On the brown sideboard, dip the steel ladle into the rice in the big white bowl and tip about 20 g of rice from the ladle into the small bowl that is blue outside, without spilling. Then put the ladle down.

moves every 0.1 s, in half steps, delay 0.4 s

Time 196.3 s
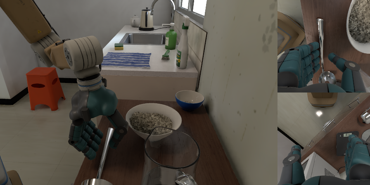C526 R449559262500600501575500566157t500404681i543593684m514593684r486593684l457593684e373505294 L478600362511599499599489491029t500529680i543474683m514474683r486474683l457474683e421549428

L498462500
L498480500
hold
hold
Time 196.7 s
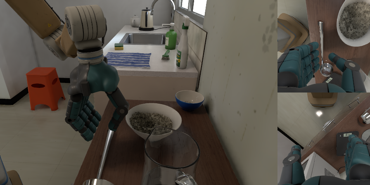C526 R449559262500600501575500566157t500404681i543593684m514593684r486593684l457593684e373505293 L478582362507600499599493491032t500530680i543473684m514473684r486473684l457473684e432543430

hold
hold
hold
hold
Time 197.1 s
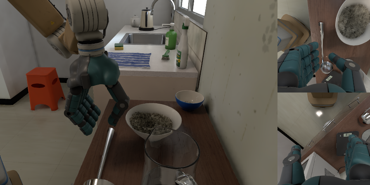C526 R449559262500600501575500566157t500404681i543593684m514593684r486593684l457593684e373506293 L478579362505600500599495491032t500530680i543473684m514473684r486473684l457473684e435541430

hold
hold
hold
hold
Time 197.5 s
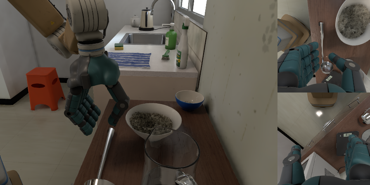C526 R449559262500600501575500566157t500404681i543593684m514593684r486593684l457593684e373506294 L478579362505600500599495491032t500530680i543473684m514473684r486473684l457473684e435541430

hold
hold
hold
hold
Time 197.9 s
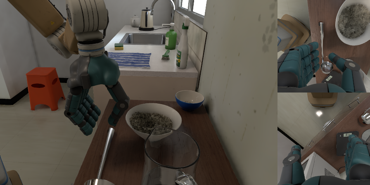C526 R449559262500600501575500566157t500404681i543593684m514593684r486593684l457593684e373506294 L478579362505600500599495491032t500530680i543473684m514473684r486473684l457473684e435541430

hold
hold
hold
hold
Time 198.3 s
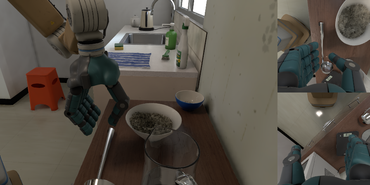C526 R449559262500600501575500566157t500404681i543593684m514593684r486593684l457593684e373506294 L478579362505600500599495491032t500530680i543473684m514473684r486473684l457473684e435541430

done
